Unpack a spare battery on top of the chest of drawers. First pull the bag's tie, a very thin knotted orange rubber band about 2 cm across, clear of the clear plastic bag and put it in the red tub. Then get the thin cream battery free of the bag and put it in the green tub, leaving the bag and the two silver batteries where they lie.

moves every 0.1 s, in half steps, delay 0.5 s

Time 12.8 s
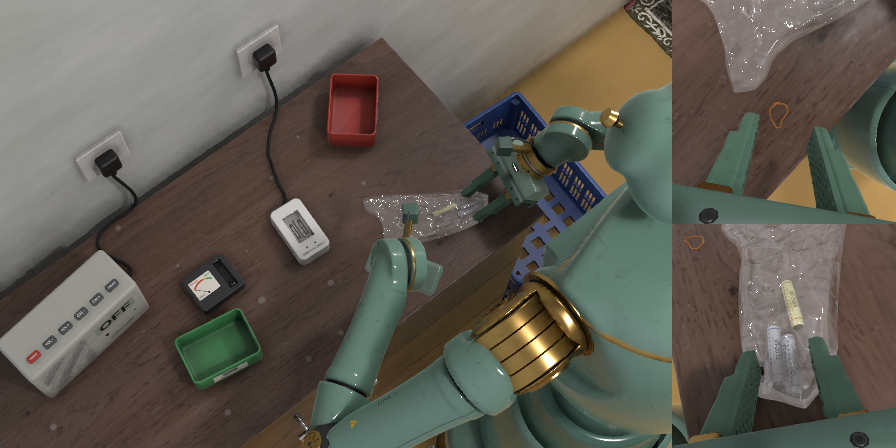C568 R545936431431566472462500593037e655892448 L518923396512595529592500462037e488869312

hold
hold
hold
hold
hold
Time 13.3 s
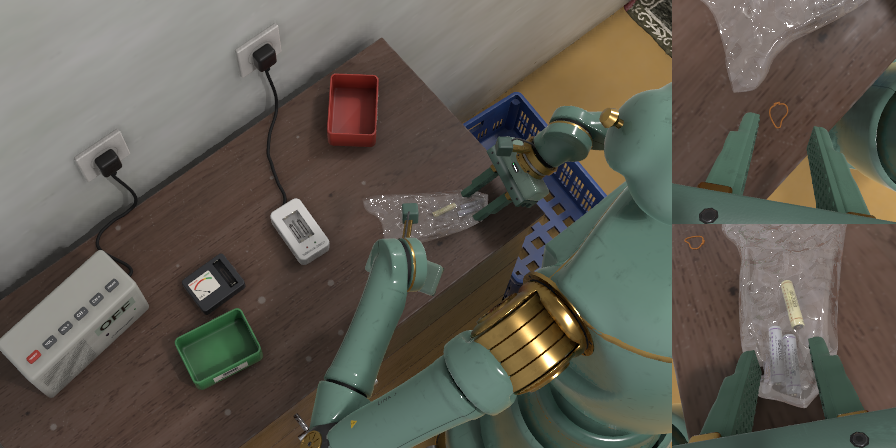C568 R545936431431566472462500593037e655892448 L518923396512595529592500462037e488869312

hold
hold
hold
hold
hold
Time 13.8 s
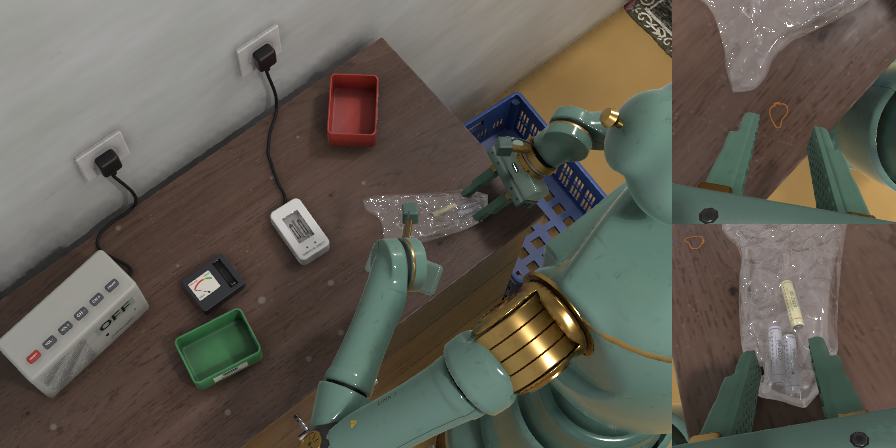C568 R545936431431566472462500593037e655892448 L518923396512595529592500462037e488869312

hold
hold
hold
hold
hold
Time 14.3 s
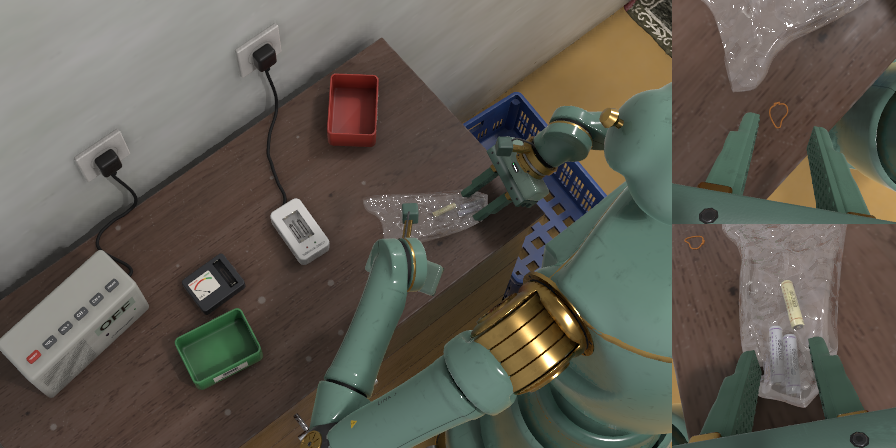C568 R545936431431566472462500593037e655892448 L518923396512595529592500462037e488869312

L500508500495500501500
L501516503486500504495
L502524504479500509500e482504556
L504528505475500511494e466488575
L500530504475500511500e470484577
L498530503477500508500e480490567
L499528502483500506500e491498548
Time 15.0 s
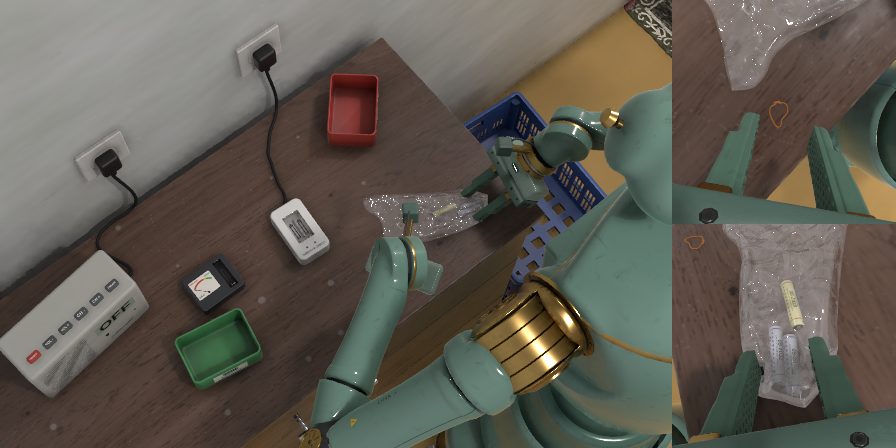C568 R545936431431566472462500593037e655892448 L517924396511596526592500462037e488869312

L502528501491500504500e499502530
L502528501496500502500e503504515
L502526501e503506506
L500516500
hold
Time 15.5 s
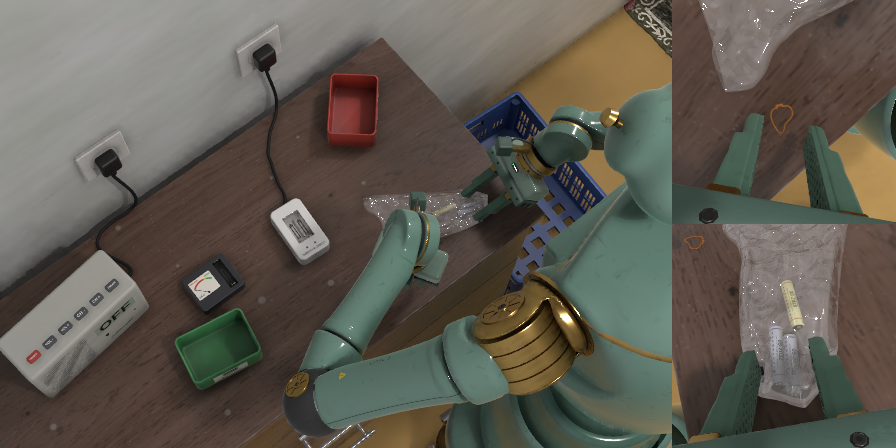C568 R545936431431566472462500593037e655892448 L518932397503600506592500462031e483868330

hold
L500502500
L500500500500500500481e496494502
Le494494503
hold
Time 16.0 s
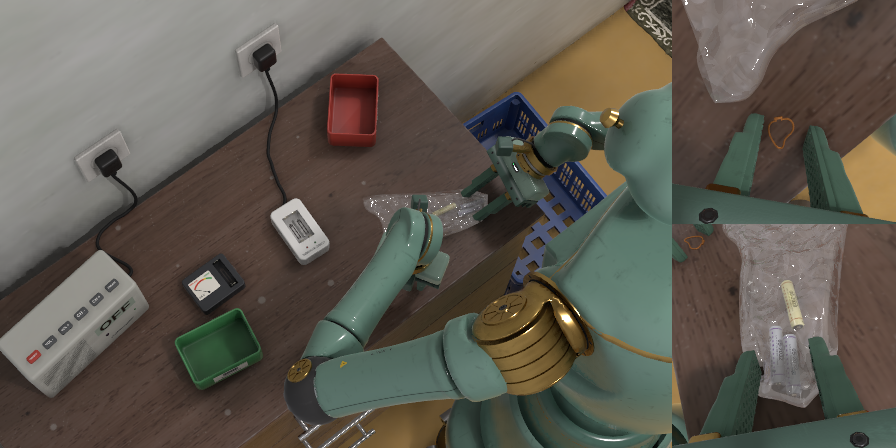C568 R545936431431566472462500593037e655892448 L518938397501600503592500462031e483869334

hold
hold
hold
hold
L500484500501500498500
L499466502504498498500
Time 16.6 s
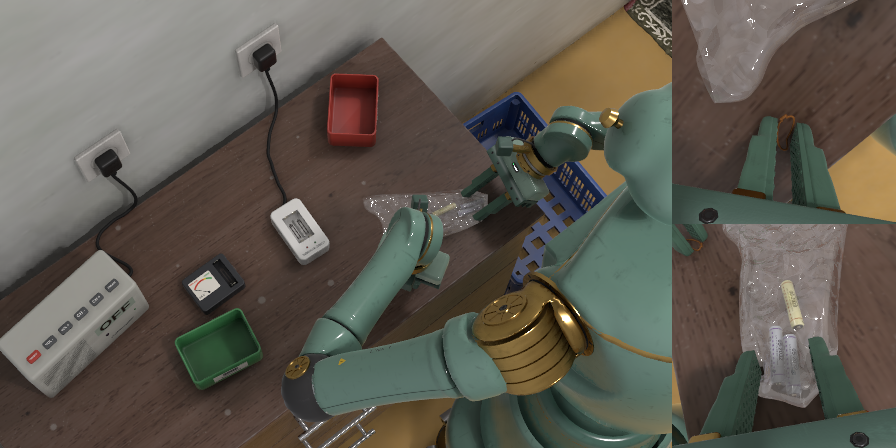C568 R545936431431566472462500593037e655893448 L518938397501600503592500462012e482868335

L498454503511496497500
L497450505517494494500
L497456505517494494500
L499466506513494494500
L500482504
L499494502503500499500
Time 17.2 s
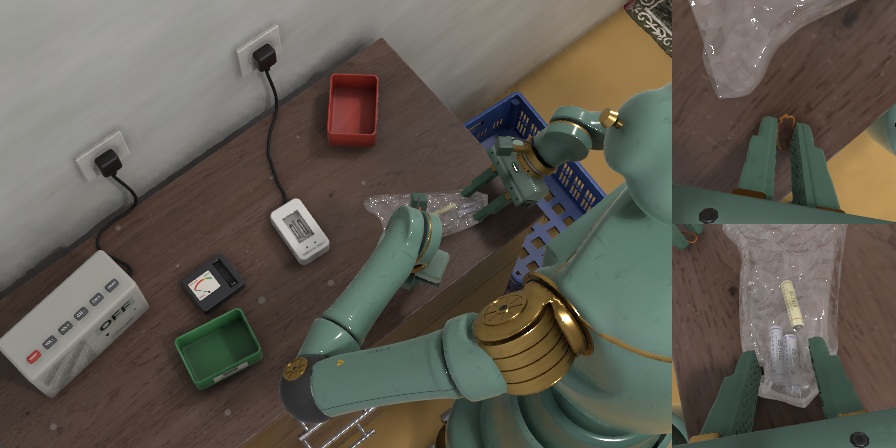C568 R545936431431566472462500593037e655893448 L518935397502600504593500462012e481867334

hold
hold
hold
hold
hold
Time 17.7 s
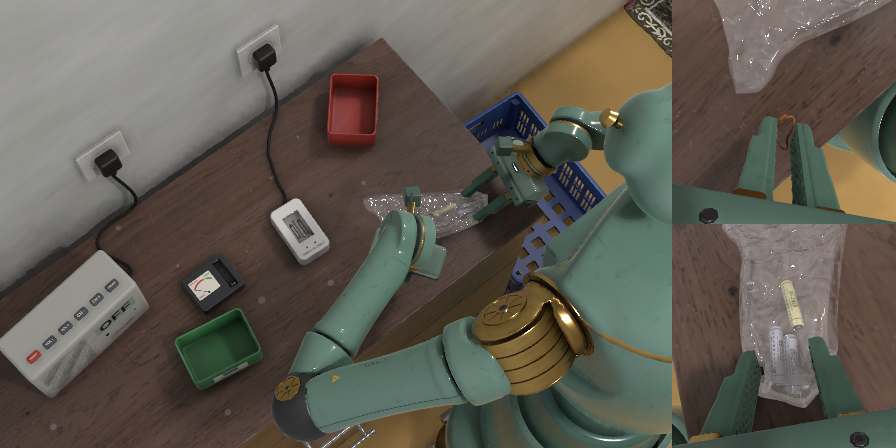C568 R545936431431566472462500593037e655892448 L517925399506598516594500467012e479862327

hold
hold
hold
hold
hold
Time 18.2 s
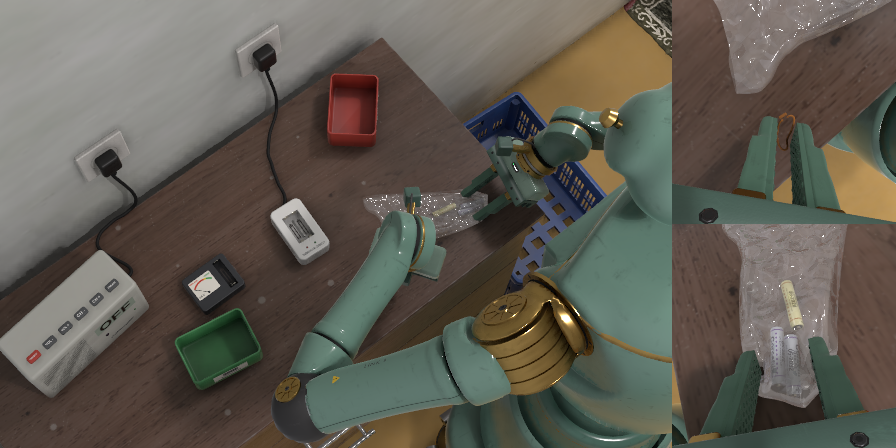C568 R545936431431566472462500593037e655892448 L517925399506598517594500466012e479862327

hold
hold
hold
hold
hold
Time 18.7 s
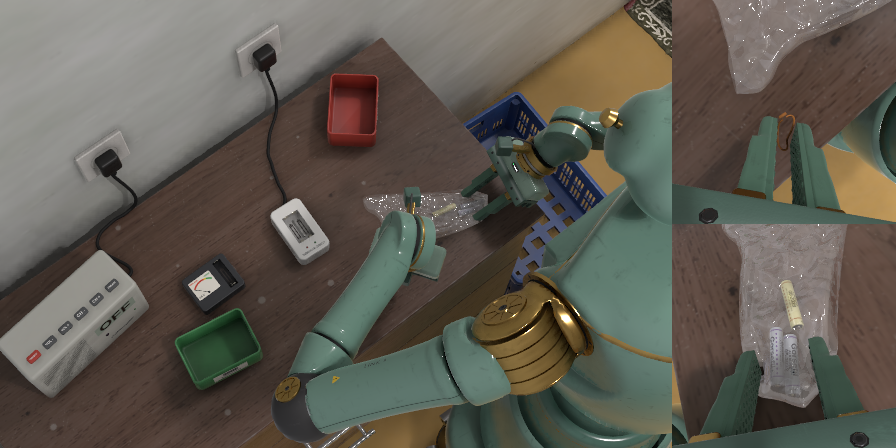C568 R545936431431566472462500593037e655892448 L517925399506598517594500466012e479862327

hold
hold
hold
hold
hold
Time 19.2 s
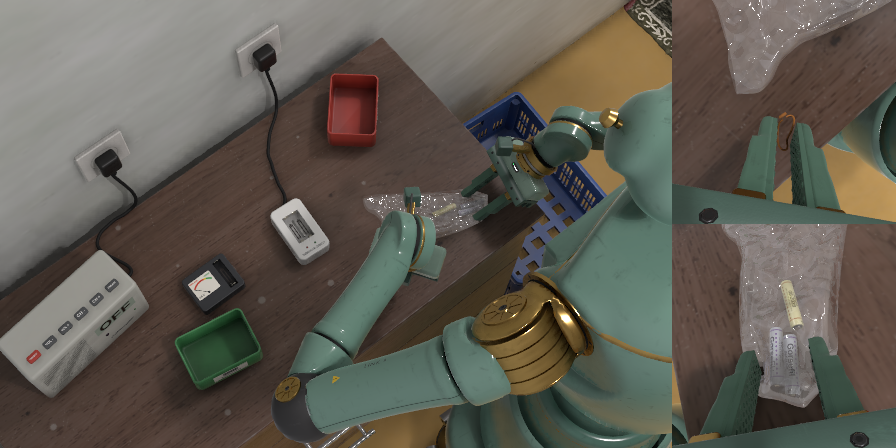C568 R545936431431566472462500593037e655892448 L517925399506598517594500466012e479862327

hold
hold
hold
hold
hold
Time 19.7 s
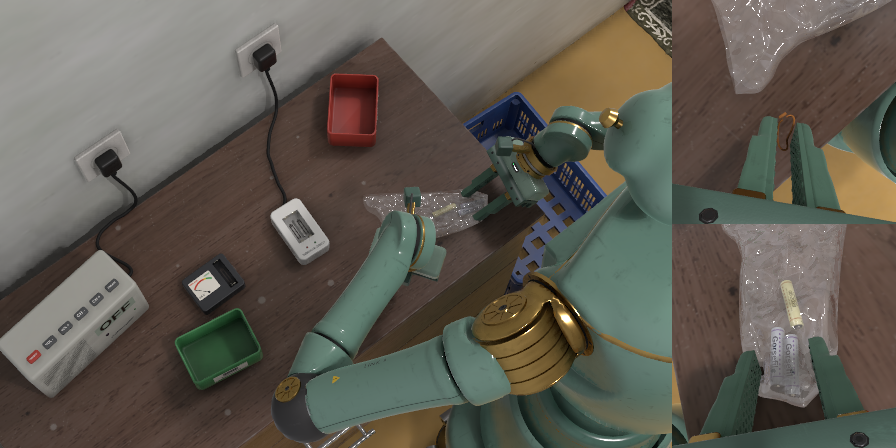C568 R545936431431566472462500593037e655892448 L517925399506598517594500466012e479862327

hold
hold
hold
hold
hold
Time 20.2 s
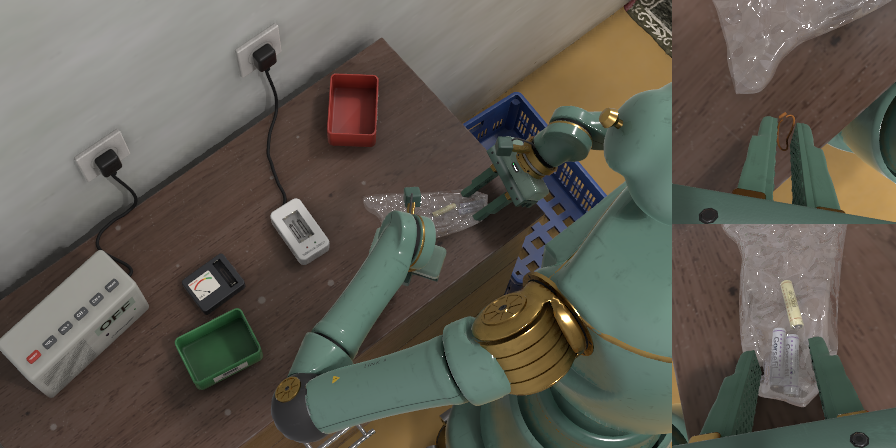C568 R545936431431566472462500593037e655892448 L517925399506598517594500466012e479862327

hold
hold
hold
hold
hold
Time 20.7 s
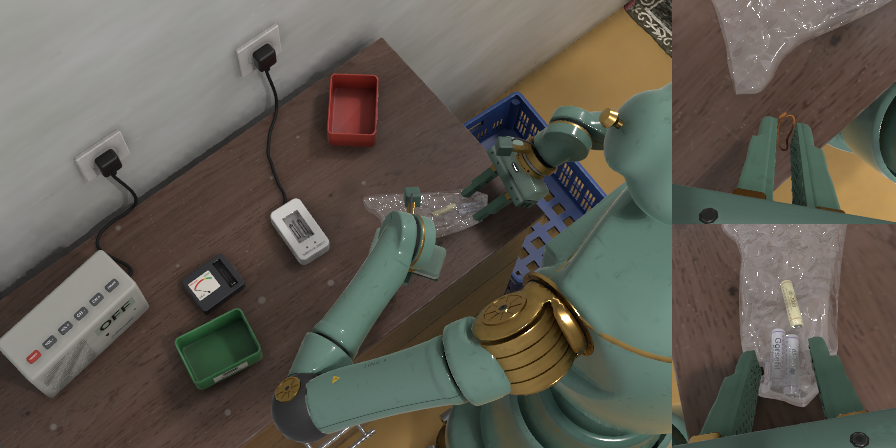C568 R545936431431566472462500593037e655892448 L517925399506598517594500466012e479862327

hold
hold
hold
hold
hold
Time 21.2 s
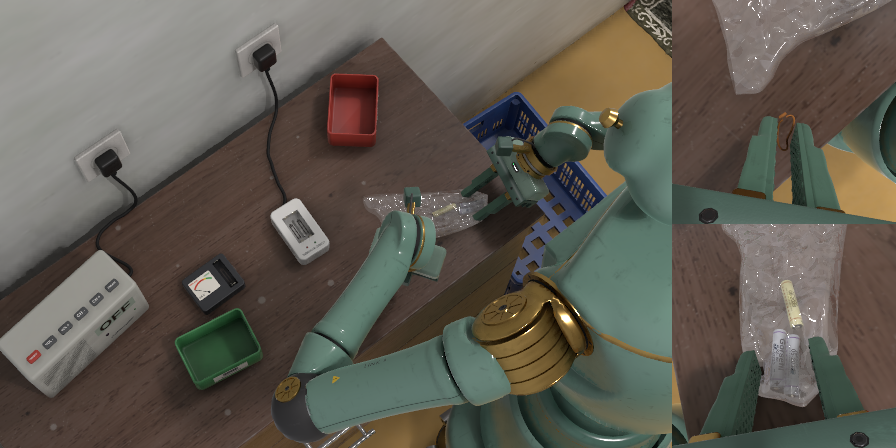C568 R545936431431566472462500593037e655892448 L517925399506598517594500466012e479862327

L495492520503496499500
L487484543508494498500
L479476569511492497500
L475474585514490496500
L470474598515488497500
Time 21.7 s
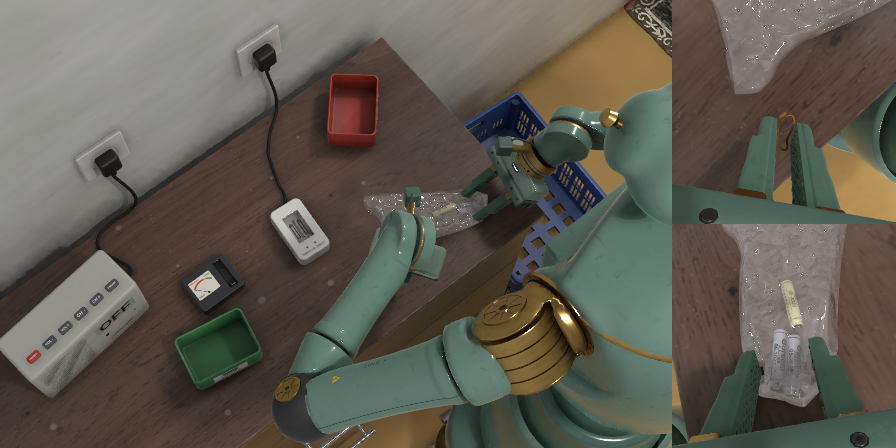C568 R545936431431566472462500593037e655892448 L517925399506598517594500466012e479862327

L468478604517488498500
L469486607515488497500
L468492608515490497500
L468498608514490499500
L468500608514490499500
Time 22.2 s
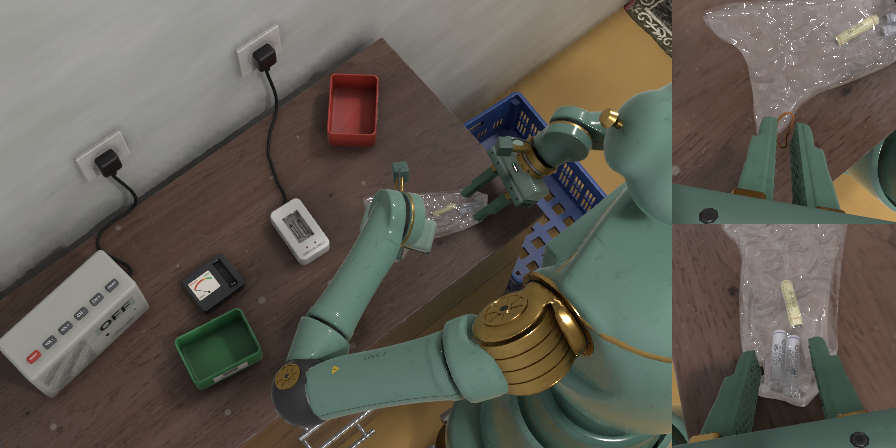C568 R545936431431566472462500593037e655892448 L513920412507597524596500472012e479863333

L469502607513490498500
L467502606513490498500
L470502598514492499500
L473502588512492500500
L479502569509494500500
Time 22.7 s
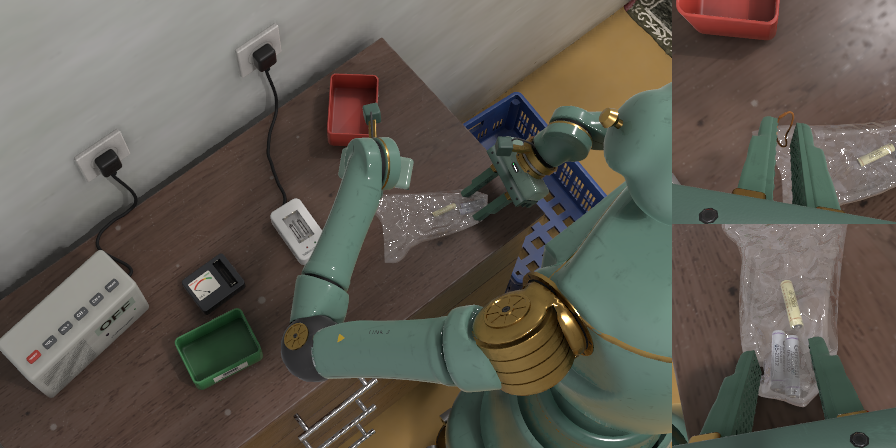C568 R545936431431567472462500593037e655893448 L505917440506593537598501482012e482867350

L484500548506496501500
L492502523
L496500507503498502500
hold
hold
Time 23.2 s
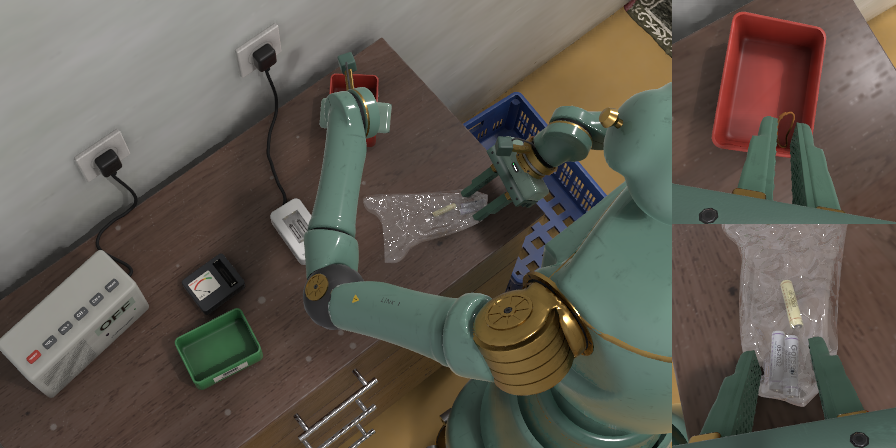C568 R545936431431566472462500593037e655893448 L497918467505588547600499490012e490868369

hold
hold
hold
hold
hold
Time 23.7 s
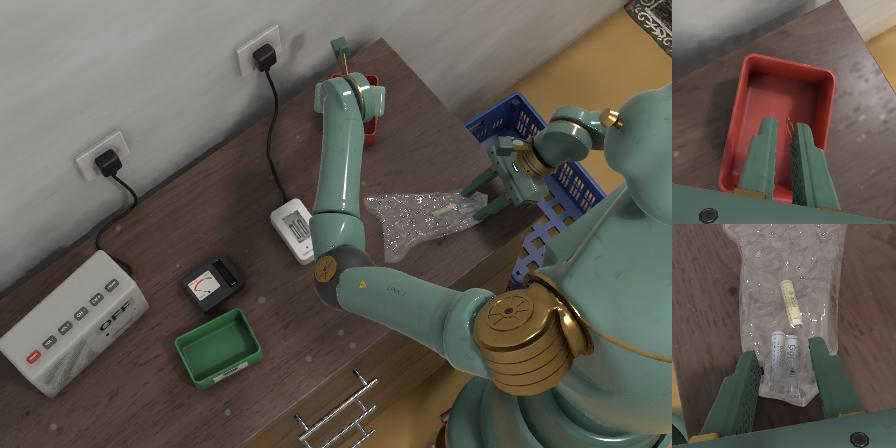C568 R545936431431566472462500593037e655892448 L495918474504586550600500492012e493868374

hold
hold
hold
hold
hold
